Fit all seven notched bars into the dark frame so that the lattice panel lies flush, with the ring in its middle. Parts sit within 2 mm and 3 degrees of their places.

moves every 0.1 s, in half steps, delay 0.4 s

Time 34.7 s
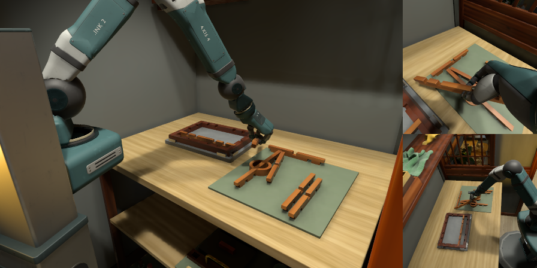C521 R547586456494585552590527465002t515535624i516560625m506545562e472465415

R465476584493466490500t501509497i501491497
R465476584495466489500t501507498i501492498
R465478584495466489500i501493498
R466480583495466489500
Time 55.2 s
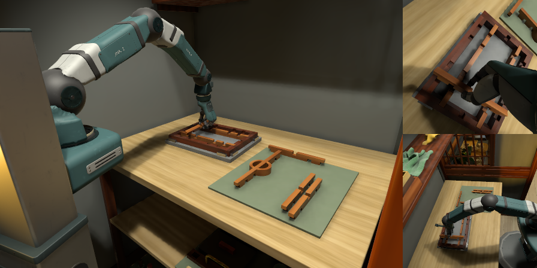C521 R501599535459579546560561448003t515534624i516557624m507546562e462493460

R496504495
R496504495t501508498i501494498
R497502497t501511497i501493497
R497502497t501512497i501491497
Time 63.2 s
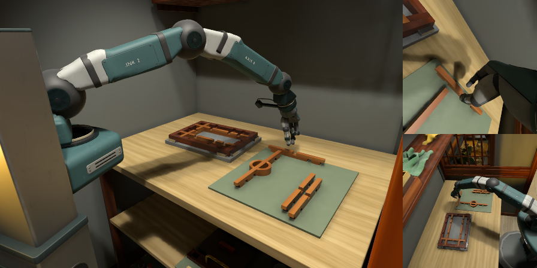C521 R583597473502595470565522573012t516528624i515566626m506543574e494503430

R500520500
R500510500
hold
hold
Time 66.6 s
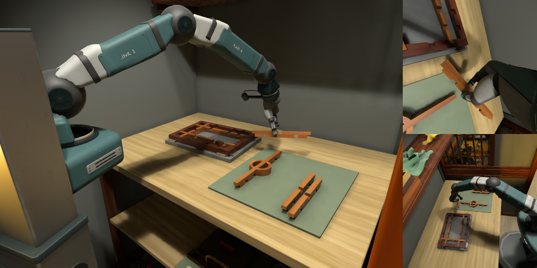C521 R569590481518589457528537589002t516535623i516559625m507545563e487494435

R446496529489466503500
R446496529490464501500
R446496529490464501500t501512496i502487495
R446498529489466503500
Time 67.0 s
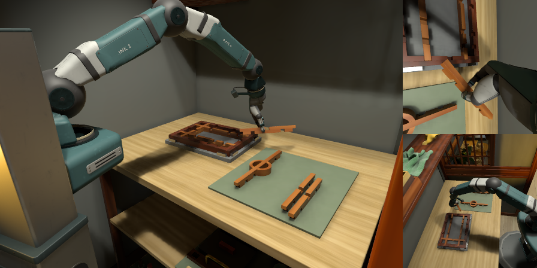C521 R558588487528585456505545589002t515535623i516559625m507545563e481489438

R447498526489466503500
R449500526490464503500
R449500526490464503500
R451504523490466503500
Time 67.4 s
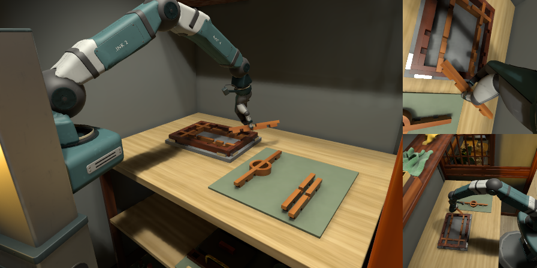C521 R546587493539582458481552584002t515535624i516559625m507545563e476485442

R454506522492466502500
R458508521492464502500
R463512517492464502500
R474516512492472502500
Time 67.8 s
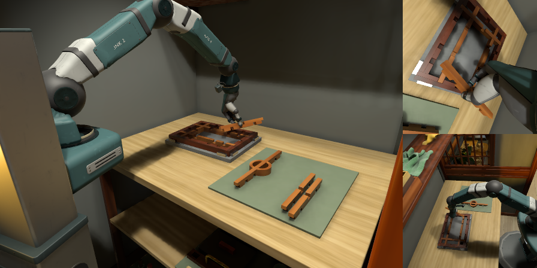C521 R535587499549580464457558570002t515535624i516558625m507545563e470483446

R487516506494480502500
R494524502498488501500
R498532501
R500530500
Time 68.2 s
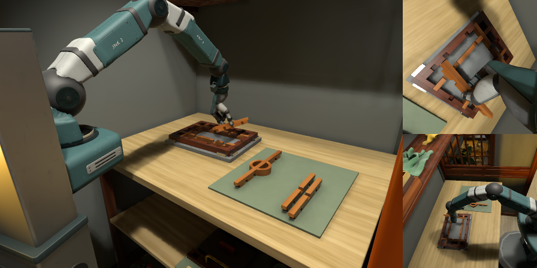C521 R527589503556578472442560555002t515535624i516558625m507545563e468483448

R500520500
R501516496
R503514495
R505510494
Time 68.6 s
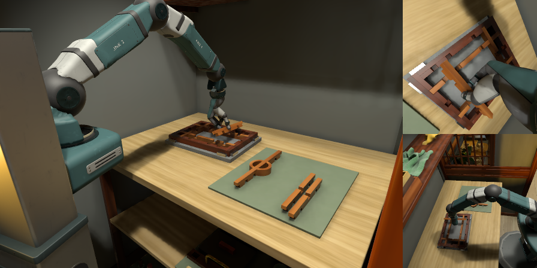C521 R525594504558578476436561547002t515535624i516558625m507545563e468485450

hold
R501502498
Rt502512496
hold
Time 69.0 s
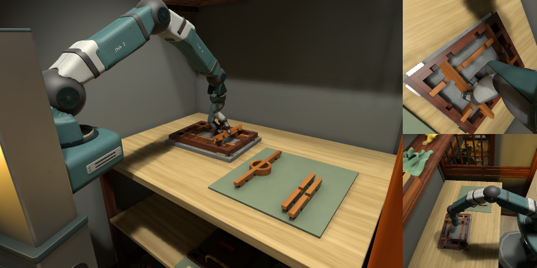C521 R526598504558578476437561547002t515535623i516558625m507545563e469488451

hold
R496498499502502499500
R491498498505502496500
R493500498
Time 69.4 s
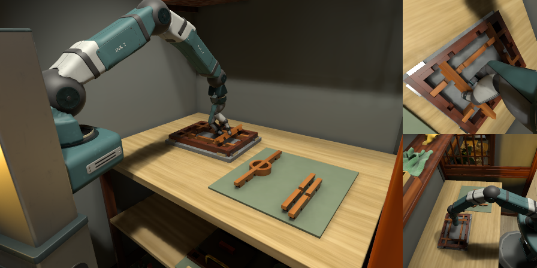C521 R526599503558578476437561547002t515535623i516559625m507545563e469488451

R495502497
R497504497
R494504495
R494502495
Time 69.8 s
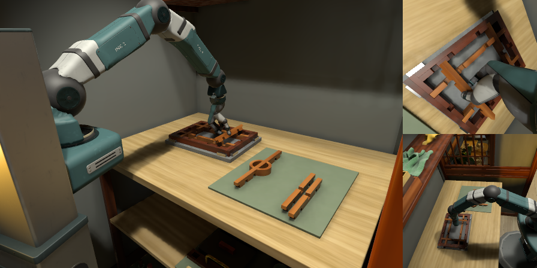C521 R525598503559578477438561549002t516535623i516559625m507545563e468486450

R497502497t502514495i502486494
R499500496
Rt502514496
R498504499i503485494
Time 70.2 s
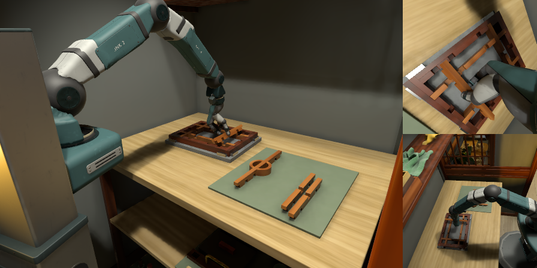C521 R524599502559578477438561549002t516534624i516558625m507545563e468486450

R498508499
R499510498
R499510498
R500506500
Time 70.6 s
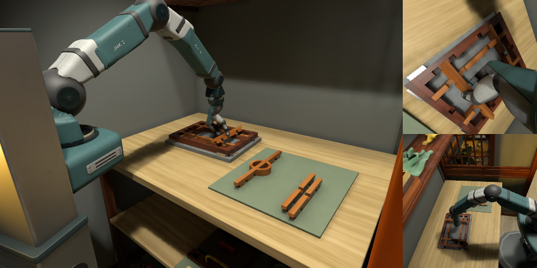C521 R524599502559578477438561549002t515535623i516559625m507545563e468485450

hold
hold
hold
Rt501507498i500492498
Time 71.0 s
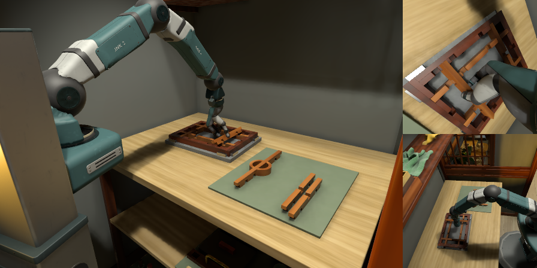C521 R524601502559578477438561549002t515535624i517558625m507545563e469486450

Rt499500500i500499500
Rt500498500i500502500
Rt500496500i501504500
R500500500t500496500
Ri500502500
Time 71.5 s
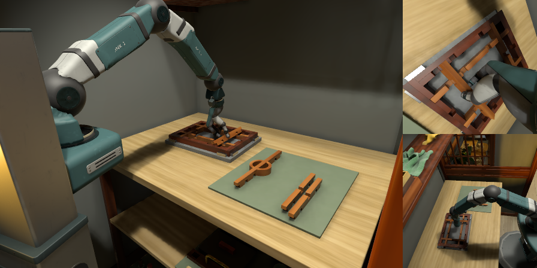C521 R524601502559578477438561549002t516534624i516559625m507545563e469487451

hold
hold
R506500507
R516500520
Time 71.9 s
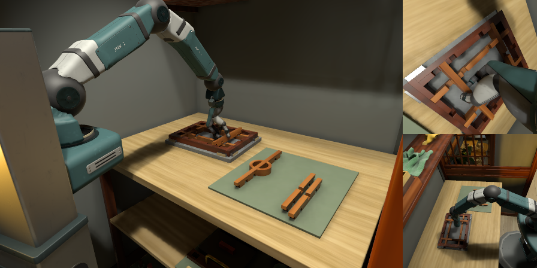C521 R524601502559578477438561549009t515530624i517563625m507545563e469487451

R521502521
R517502507
R511500497
R508498493
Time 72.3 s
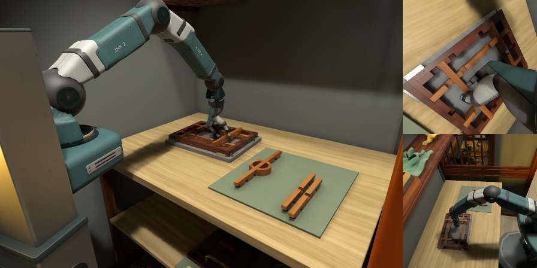C521 R525601503559578477438561549010t515529624i516563625m507545563e469487451

R507500494
R508500493
R508500493500500500500
R507502496
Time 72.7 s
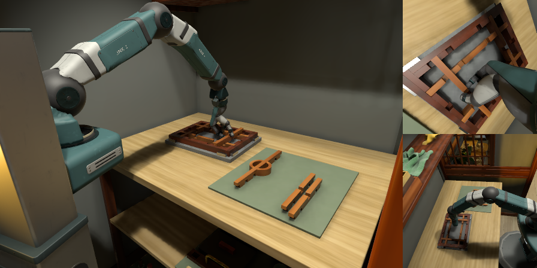C521 R528602504559578477438561549010t515529624i516563625m507545563e470490452

R507502496m500500501
R505502496t500499500i499501500m500499505
R505502494i499502500m500498507
R503504497i499502500m500499506
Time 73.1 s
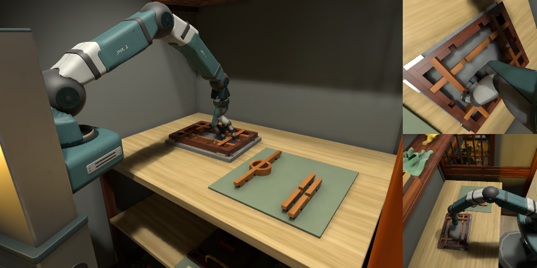C521 R530602503559577477438562549010t515529624i516563625m507545563e471490451

Rt500499500m500500504
R500502500i500501500
R498500501
hold
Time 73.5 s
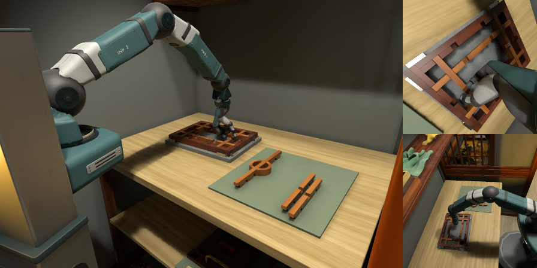C521 R531602502559577477438562549010t515529624i516565625m507543568e472491451

R498498501
Rm500500502
hold
Rm500500502
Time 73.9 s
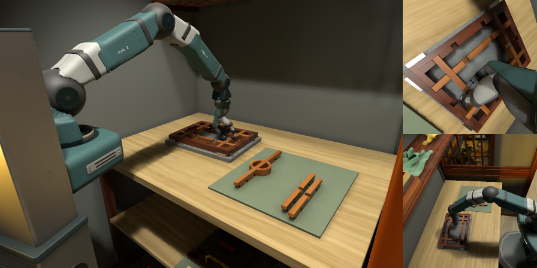C521 R531602502559577477438562549012t515528624i516566625m507543571e472491451

Rm500500502
R500486500
R500460500
R505450494502508499500t500499500i499501500
R509462483508522498500
R515478475511532497500t500499500
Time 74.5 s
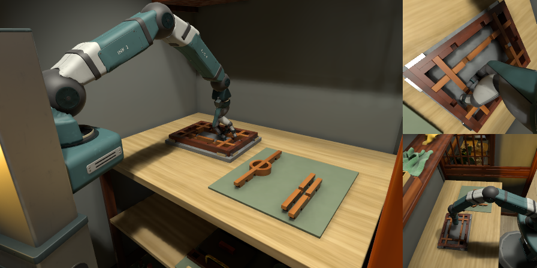C521 R531601503559577477438562549011t515528624i516566625m507543574e471490451

R517486468511534497500
R520490463511534497500t500499500
R521492460513534496500
R523494458513534496500t500499500i500501500
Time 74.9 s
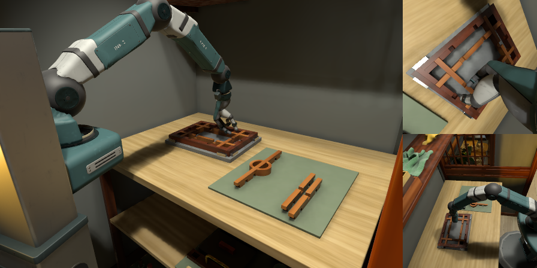C521 R532593499557578473447560560013t515527624i515567625m507543574e470484447

R524494455513534496500
R526496453513534496500t500499500i500501500
R525496451513534496500
R527496450513534496500t500499500i500501500
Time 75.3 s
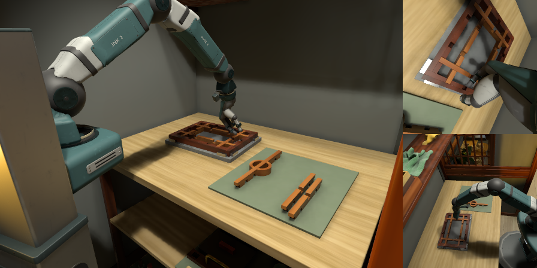C521 R536592492552579467463556574014t515526624i515567625m507543574e471480443

R529496450513534496500
R528498448513534496500t500499500i500501500
R528498446513534496500
R528498446515534495500t501498500i500501500
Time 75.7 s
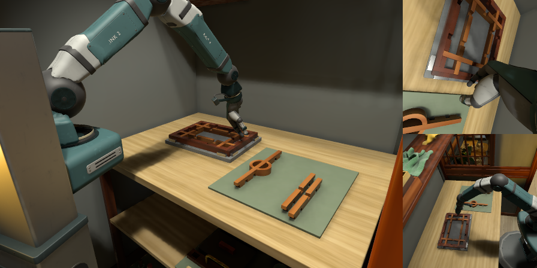C521 R542591481544581462488547587015t515525624i515568625m507543574e472475435

R530498445515532495500
R529498443515532495500i500501500
R528500441515532495500
R528500441515532495500t500499500i500501500
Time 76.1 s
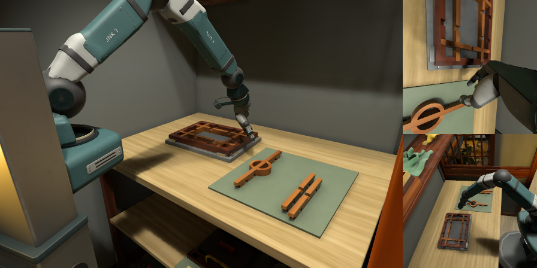C521 R547590471538584461510539592016t514525624i515569625m507543574e474473431

R529500443515532495500
R531500443517532493500i500501500
R528502441517532493500i500501500
R528502441517532493500t500499500i500501500
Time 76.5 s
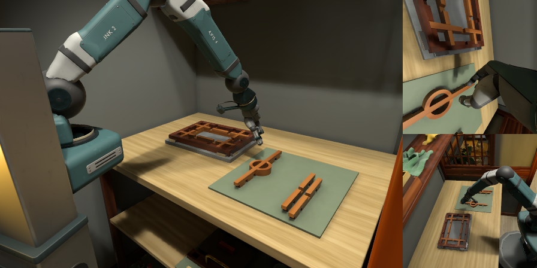C521 R553590458530587462536526590018t515523624i515570625m507543574e476471423

R528502441517532493500i500501500
R528502441517532493500t500498500i500501500
R528502441519532492500
R528502441519532492500i500501500
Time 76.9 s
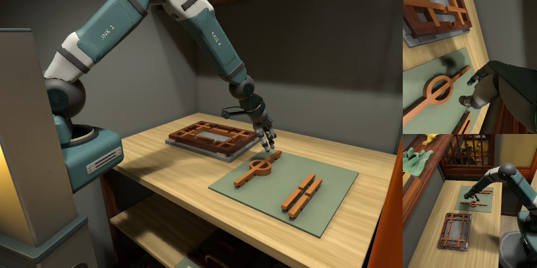C521 R559591446526591467558513581019t515523624i515571625m507543574e478471417

R526502442519530492500
R526504442519530492500i500501500
R525504444519530492500
R523504445521530492500t500499500i500501500
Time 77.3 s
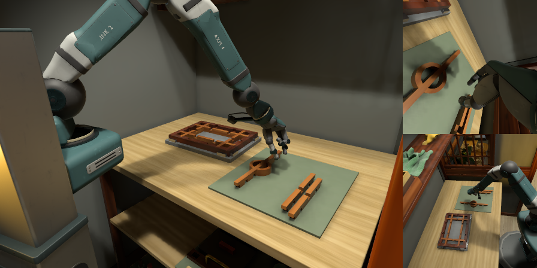C521 R565591434523594474576500565022t515521624i515572625m507543574e481471412

R524504447520528490500
R522504449520528490500t500498500i500501500
R521506452522528491500
R518506455522528489500i500501500
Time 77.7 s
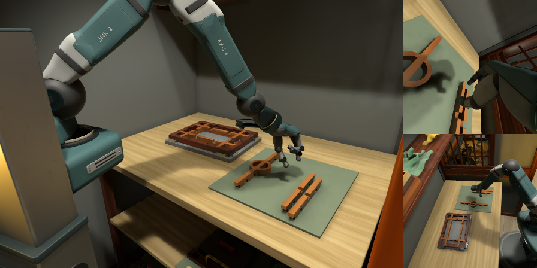C521 R570592423523596483588487546022t515521624i515573625m507543574e483473406

R515506460524526489500
R510506470522522491500i500501500
R507506481517516493500
R503504491509508495500
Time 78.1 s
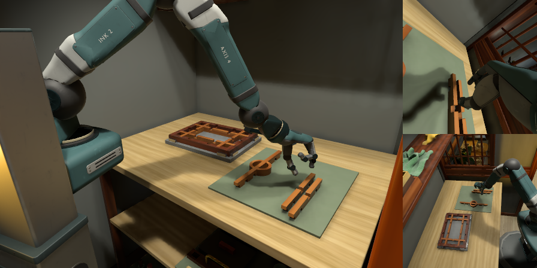C521 R574593415527596492594476526024t515519624i515574625m507543574e486475403

R501502496503504497500
R499500498502502499500
hold
hold
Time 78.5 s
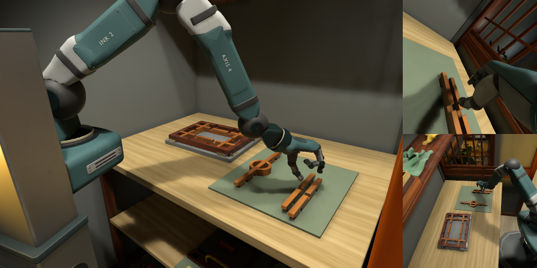C521 R577594410532595502594468508025t515519624i515575625m507543574e488478400

hold
R500520500
R500538500
R502540499
R500530500
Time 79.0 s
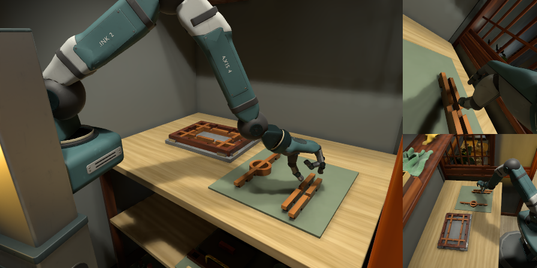C521 R577594410532595502594467507025t515519624i515575625m507543574e488478399

R498518501
R501510502
R506506507
R512504513500498500500t501499501
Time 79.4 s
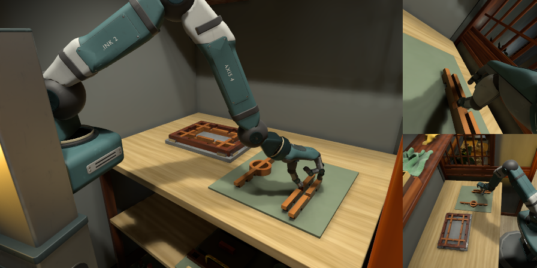C521 R577600410532595502594468507025t515519624i515575625m507543574e491482400

R522502525500496500500
R530502537500494500500t501499501
R534504542502494499500
R535504542502494499500t502499500
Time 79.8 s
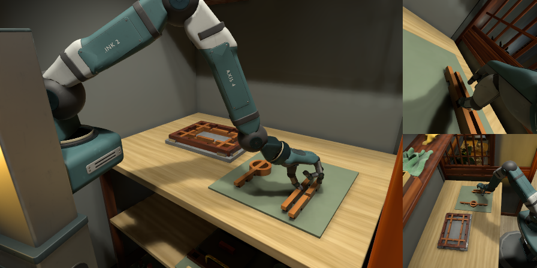C521 R577603410532595502594467507025t514519624i515575625m507543574e493484400

R536504544500494500500t502499500
R536502544499494498500
R534502544499494498500
R534502544500494500500
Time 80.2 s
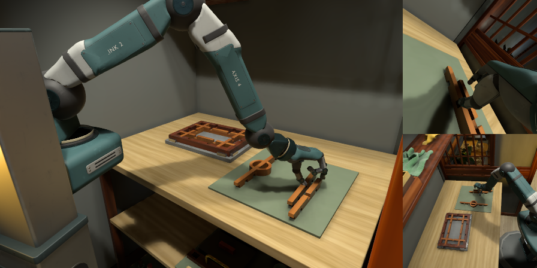C521 R584603418532595504594468511025t514518625i515575625m507543574e494488404

R535504542500494500500t502499500
R533502540499494498500
R526502532
R517502522501498498500t502500500
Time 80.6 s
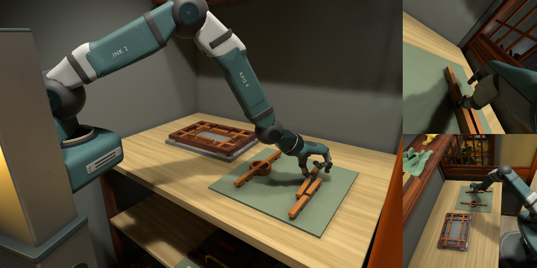C521 R590603425532595505593468515026t515518625i515575625m507543574e496491407

R510496512t502501500
R504490505
R501488502500500500500
R498492501
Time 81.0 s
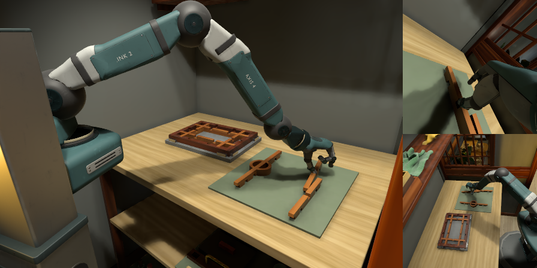C521 R597603434532595506593468519027t515517624i515575625m507543574e498496410

R500496500t500501500
hold
Rt499501500
R500498500
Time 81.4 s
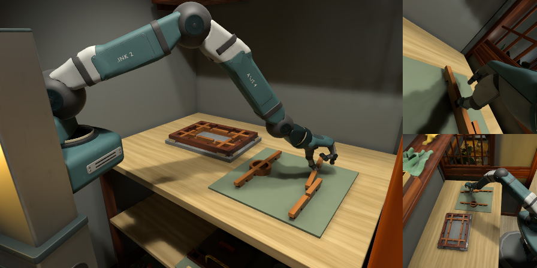C521 R598601435532595507593467519026t517518624i515575625m507543574e497495410

hold
Rt499501500
hold
R500496500t499501500i500499500
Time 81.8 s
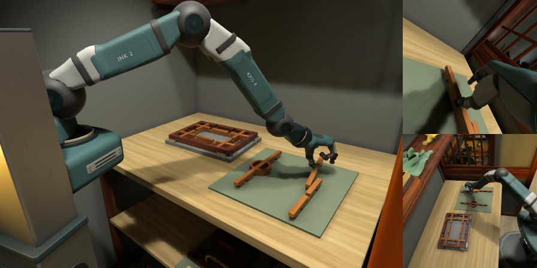C521 R598601435532595507593468519026t516518624i515575625m507543574e497495410

R497482497502502501500t499500500
R496468493507506504500t500501500i500500501
R489468483514514511500t500505500i500496500m500500499
R484478474519520515500t501509499i501492499m500500497
R480484466520522517500t500501500i500499500m499500500
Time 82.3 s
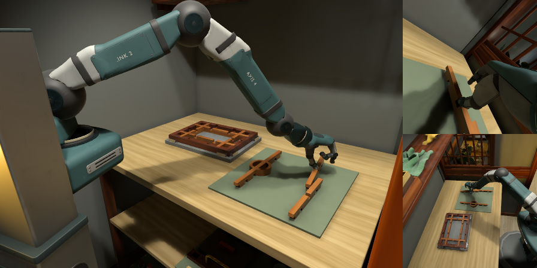C521 R598600435532595507593468519025t515519624i515575625m507543574e497495410

R476488463520524517500t499500500i500499500
R475492464519524515500t499497500i499502500
R474496462519524515500t499500500i500499500
R475498459517524516500t501500500
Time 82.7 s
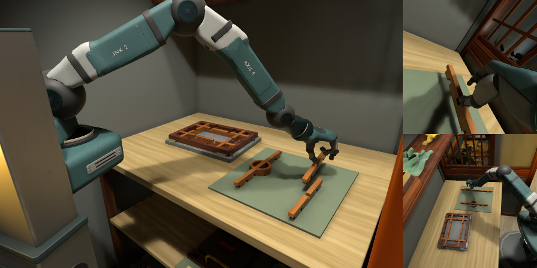C521 R595594431525596514596474505016t516525624i516569625m507543572e495489408

R473500458517526516500i500499500
R473502458517526516500t501505499i500496499m500500499
R471504459517526516500t501510498i501491498m501500497
R473504460517526514500t501514497i502487497
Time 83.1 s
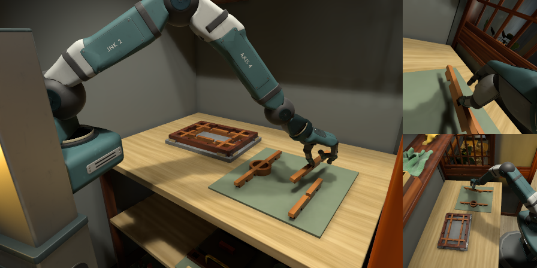C521 R589593422517595525598487482019t515523624i516571625m506543574e491483403

R473504460517528514500t500509498i501491498m500500497
R474506462517528514500t500507498i500494498m500500497
R476508463516528512500t500499500i500501500m500500497
R478510467516528512500t500500501i500501500m500500497
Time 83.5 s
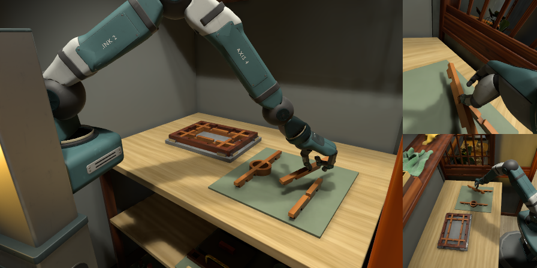C521 R583593415513593533593500464010t516529623i516565624m506543572e490480401

R479512471514526512500t500496501i500504501m500500497
R487510479512520511500t500502500i500498500m500500497
R494506487509514508500t499493502i498506503m500500507
R496504495
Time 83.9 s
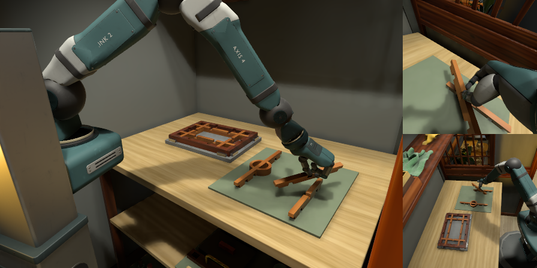C521 R578595408512590542584514447000t516536621i517558622m507543568e488478397

R499502496502504501500
hold
hold
R500500500
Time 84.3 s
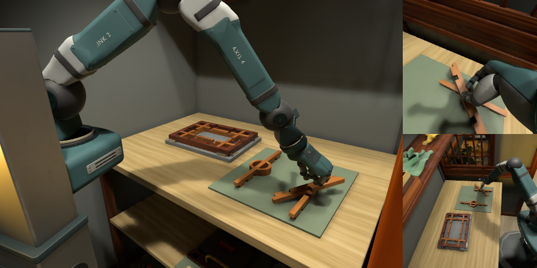C521 R575596405513587548574524437007t515531624i516564625m507543572e488478395

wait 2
R502522499500502500500
R505542496
R505544496500502500500
R501536498
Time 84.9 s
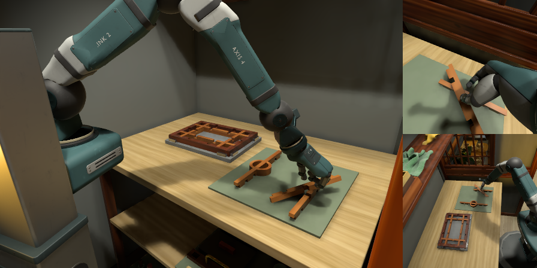C521 R575597404513587548573524437011t515528624i515565626m507543574e488478395

R498538499t498504500
R499540498i500498499
R503532495t496511498i501494498
Rt500510498i501491498m500500498
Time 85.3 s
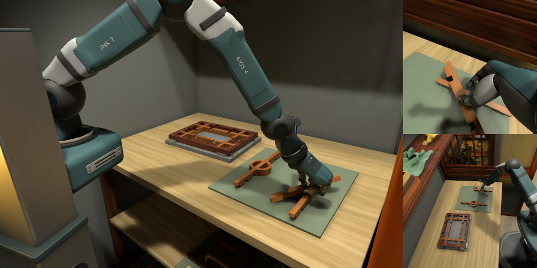C521 R576602404514586549573524436015t517524625i515565626m507543574e491482395

Rt500511497m500500497
R499502498i501494499m500500497
Rt500509497i501493498m500500497
Rt500510497i501492497m500500497
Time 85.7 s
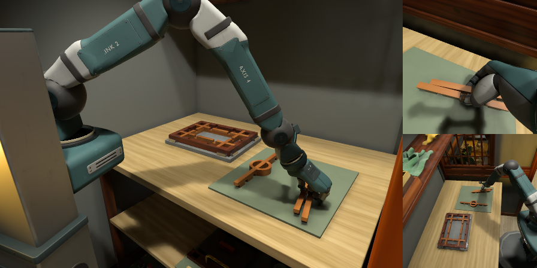C521 R576607404513586549573525436008t516529624i516561624m507543573e494485395

Rt500511497i501491497m500500497
Rt500513497i502490497m500500497
Rt500515496i502489497m500500497
Rt500516496i502488496
Rt500517495i502486495m500501498
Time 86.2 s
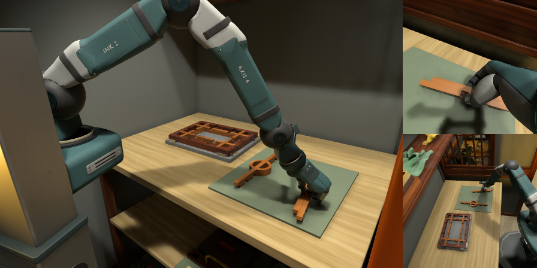C521 R576607404513586548573525436007t517529624i516560624m507543569e494485395

Rm500501498
Rt500518495
Rm500501498
hold
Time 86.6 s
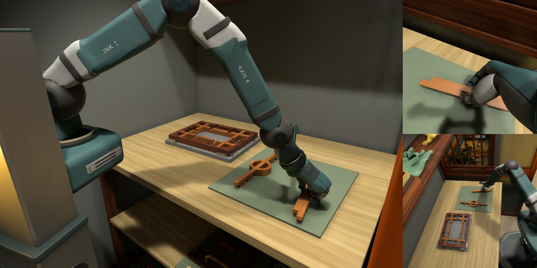C521 R576607404513586548573525436007t517529624i516559624m507544564e494485395

hold
hold
hold
hold
hold
hold
hold
hold
hold
hold
Rt501518494
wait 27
R499494498
R499484498
R501468498
R500458500
R500452500
